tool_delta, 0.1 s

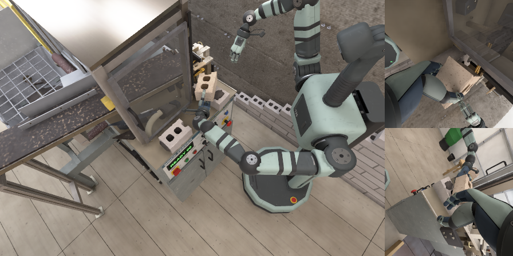R 153 906 876, -10 99 5, -51 -1 -86, 26, tips 13 20 104, 20 59 105, 5 59 105, -8 34 55. L -21 928 676, 18 -27 95, -5 -96 -26, 56, tips 13 -9 105, 17 -80 104, 3 -74 104, -11 -85 102. Camera 2043, -8 88 46, 100 9 0

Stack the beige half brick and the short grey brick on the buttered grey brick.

R501500499t500500500i500501500m500500500r500500500 L503500502496495501485t499474496i500526500m500506500r499511501
